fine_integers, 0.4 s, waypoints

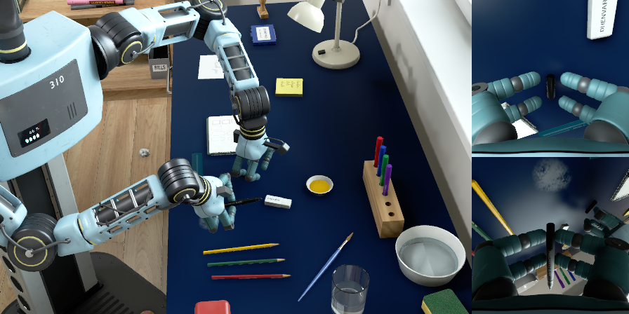R 419 204 83, -1 59 -80, -63 62 47, 7, tips 19 -11 109, 19 12 109, -19 12 109, -19 -12 109. L 347 374 18, -1 0 -100, 24 -97 0, 22, tips 19 19 109, 19 -19 109, -19 -19 109, -19 19 109. Camera 1162 -536 1150, -52 54 -66, 74 67 -4
41926,20376,8305,-9392,26505,8789,670,1857,-1101,10901,1857,1189,10886,-1857,1152,10865,-1857,-1166,10880,34688,37370,1751,-31173,-3748,106,2220,1857,1922,10895,1857,-1917,10911,-1857,-1899,10914,-1857,1914,10932

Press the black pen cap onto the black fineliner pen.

41919,20379,8291,-9395,26506,8792,0,1857,-1001,10816,1857,909,10695,-1857,880,10676,-1857,-879,10676,34736,37235,-586,-31188,-3741,56,2200,1857,1944,10846,1857,-1836,10911,-1857,-1957,10852,-1857,1902,10896
